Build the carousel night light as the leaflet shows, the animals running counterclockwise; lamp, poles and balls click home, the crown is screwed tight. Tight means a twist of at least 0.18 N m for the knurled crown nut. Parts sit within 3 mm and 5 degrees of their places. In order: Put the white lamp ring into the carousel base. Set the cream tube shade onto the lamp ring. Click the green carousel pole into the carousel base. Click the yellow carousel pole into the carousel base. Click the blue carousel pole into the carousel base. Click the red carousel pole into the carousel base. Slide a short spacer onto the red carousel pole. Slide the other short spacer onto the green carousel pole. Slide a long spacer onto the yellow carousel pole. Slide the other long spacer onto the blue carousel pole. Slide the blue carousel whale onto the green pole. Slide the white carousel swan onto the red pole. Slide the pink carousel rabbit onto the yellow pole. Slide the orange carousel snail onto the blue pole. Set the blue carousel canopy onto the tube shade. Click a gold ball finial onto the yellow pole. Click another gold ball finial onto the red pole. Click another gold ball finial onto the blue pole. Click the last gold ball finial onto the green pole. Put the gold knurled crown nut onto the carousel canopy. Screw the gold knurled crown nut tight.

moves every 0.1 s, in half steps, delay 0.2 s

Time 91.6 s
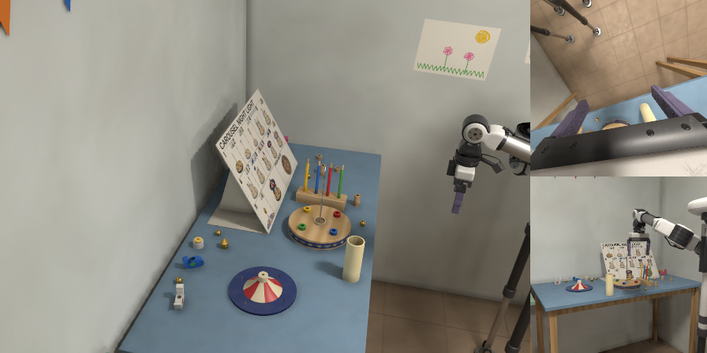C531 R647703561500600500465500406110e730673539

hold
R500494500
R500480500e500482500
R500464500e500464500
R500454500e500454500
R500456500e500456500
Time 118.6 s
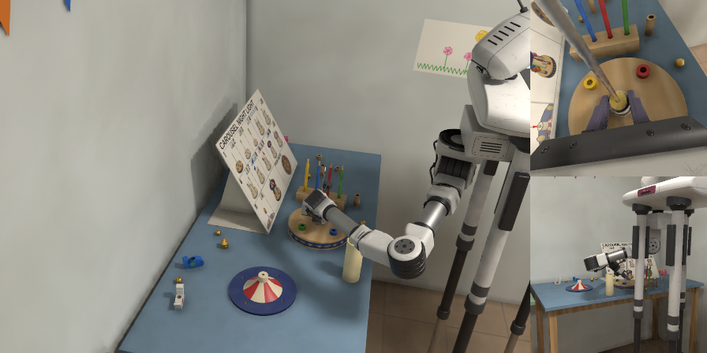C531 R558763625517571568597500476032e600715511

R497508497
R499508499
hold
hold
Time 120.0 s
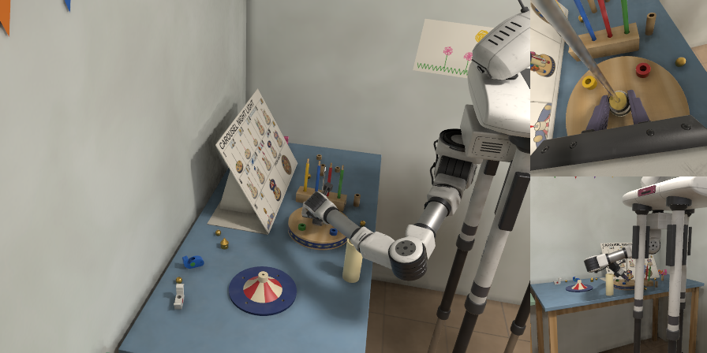C531 R558765624516570569597501477032e601716511

R497494497
hold
hold
R497496497
R497500497499500501514
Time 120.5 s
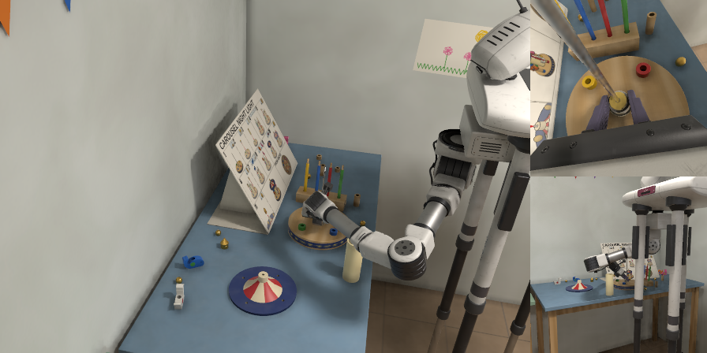C531 R558765624516571569597501477032e601716511

hold
hold
hold
hold
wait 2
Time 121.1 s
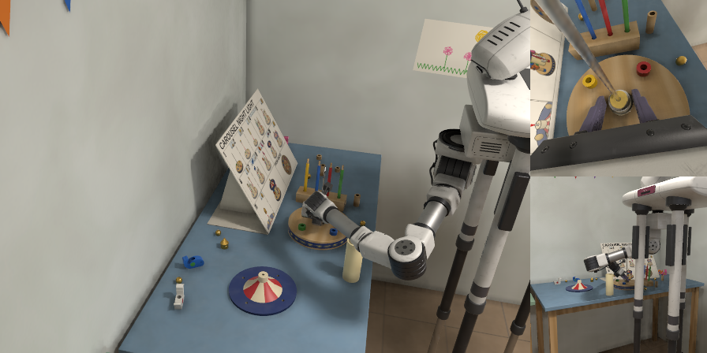C531 R558765624516571568597501477046e601715511

R500498500
R499496496
R498490489
R495480480
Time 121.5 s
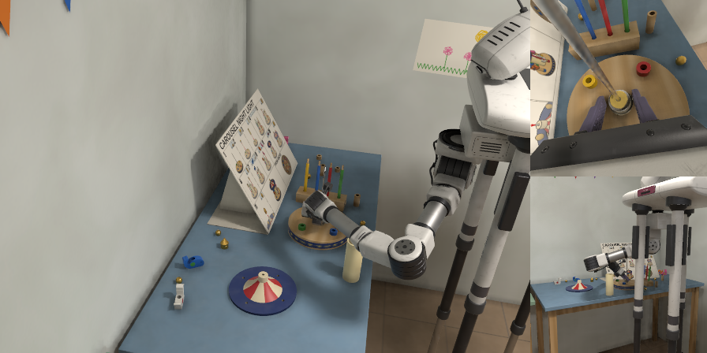C531 R558764624516572568597501477046e601715511

R495468470
R496460460499502499530
R501448450497504500500
R506438441496506501500
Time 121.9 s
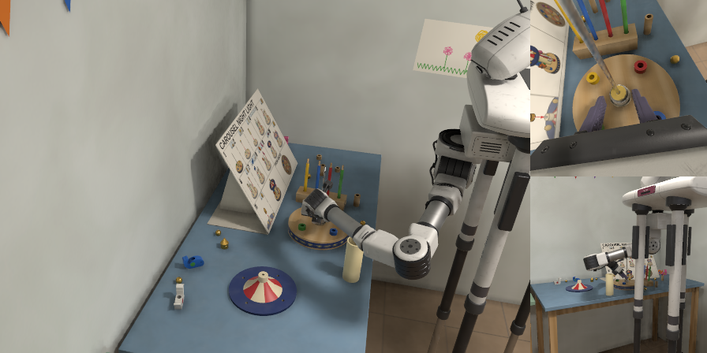C531 R557759619516572568597501477046e603713509

R515436436494510503500
R523438433493512501500
R529442428491514502500
R534448421490518504500
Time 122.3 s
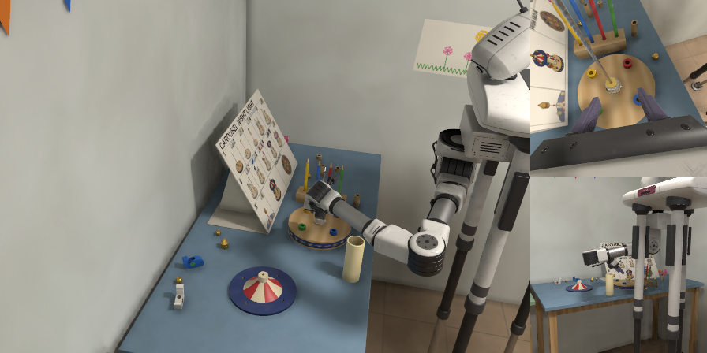C531 R559746606518574564596501471072e609705503

R538464417490520504500
R539478414489520502500
R539490409487520504500
R540498404488520505500
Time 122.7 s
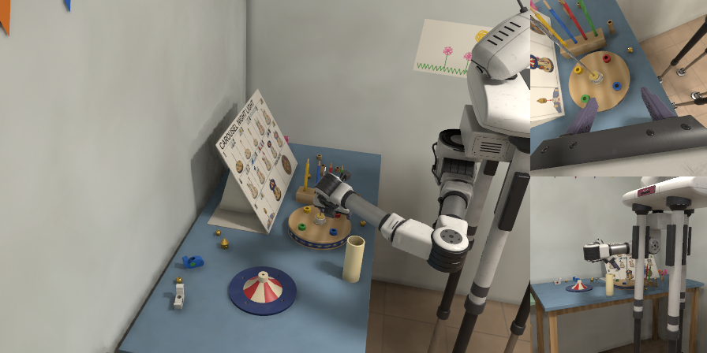C531 R566737591523579557592501461076e619697497

R537502410488520505500
R532502422490518504500
R524504440493514504500
R519504456494510503500
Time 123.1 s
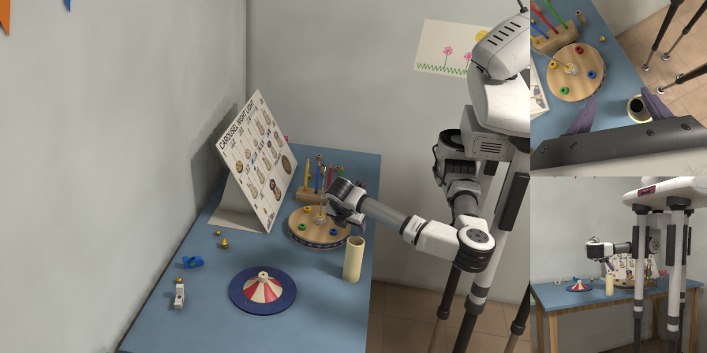C531 R574736572527584547586501449076e632693494

R511502474
R505500488497502500500
hold
hold
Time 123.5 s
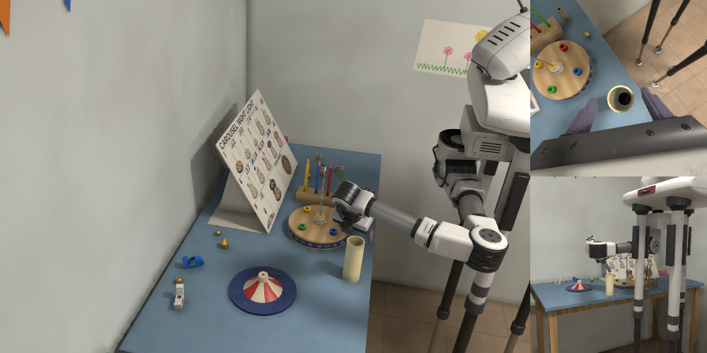C531 R579736562529586541582500442076e639692492

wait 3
R499504501
R500510503
R500522503
R501532504
